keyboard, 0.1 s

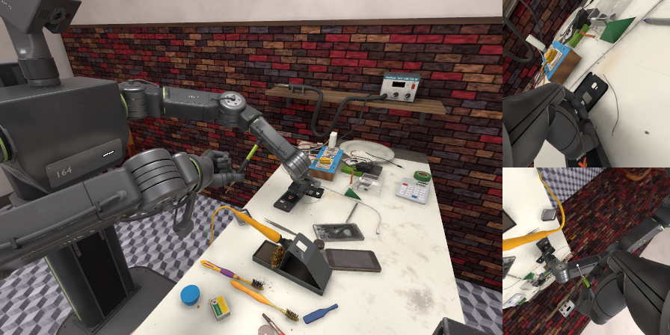R -18 257 439, 89 23 38, -43 25 86, 0, tips 15 32 89, 15 52 91, 6 38 53, -8 35 48, -17 33 45. L 194 545 779, -9 99 6, -58 0 -82, 3, tips 14 -28 90, 15 -51 92, 6 -37 62, -8 -34 55, -18 -33 50. Camera 558, 0 48 88, 100 0 0

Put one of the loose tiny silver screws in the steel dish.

L> f1 s1 l1 x1
